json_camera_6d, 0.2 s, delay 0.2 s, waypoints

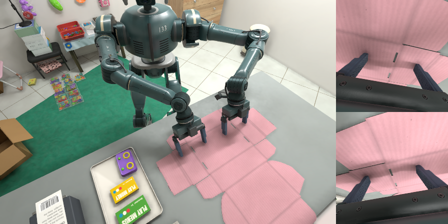R 103 144 697, 27 87 41, 86 -41 29, 110. L 303 64 755, 19 81 56, 87 -41 29, 110. Base. Camera 661, -2 -61 -79
{"right": {"position": [0.103, 0.144, 0.697], "rotation": [-0.424, -0.275, 0.863, 0.864, -0.409, 0.294], "gripper": 0.110}, "left": {"position": [0.303, 0.064, 0.755], "rotation": [-0.464, -0.431, 0.773, 0.866, -0.406, 0.293], "gripper": 0.110}, "base": [0.000, 0.000, 0.000]}

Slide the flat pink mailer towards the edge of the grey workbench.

{"right": {"position": [0.087, 0.127, 0.720], "rotation": [-0.428, -0.285, 0.857, 0.864, -0.408, 0.296], "gripper": 0.110}, "left": {"position": [0.287, 0.048, 0.779], "rotation": [-0.466, -0.441, 0.767, 0.866, -0.404, 0.295], "gripper": 0.110}, "base": [0.000, 0.000, 0.000]}
